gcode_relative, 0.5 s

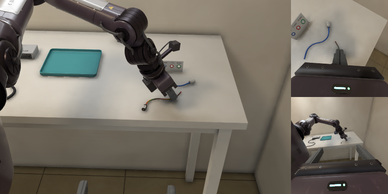R 369 -56 1116, 2 99 -15, 100 -2 -1, 110. L 467 475 875, 47 23 -85, 44 -90 0, 1. Camera 395 -333 1506, -1 78 -62, 100 3 2

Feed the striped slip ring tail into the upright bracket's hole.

T2 G91 G1 X2.3 Y26.3 Z27.9 A1.2 B0.0 C11.8 S0.0
